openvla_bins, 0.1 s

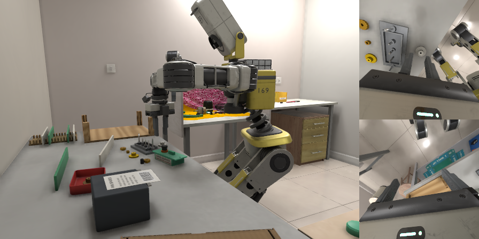R -30 -111 1295, 2 99 17, 0 17 -99, 110. L -76 53 1019, 2 99 17, 82 -12 56, 31. Base. Camera 1022, -2 -99 -17

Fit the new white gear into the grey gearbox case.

128 128 128 128 128 128 255 128 128 128 128 128 128 71 128 128 128
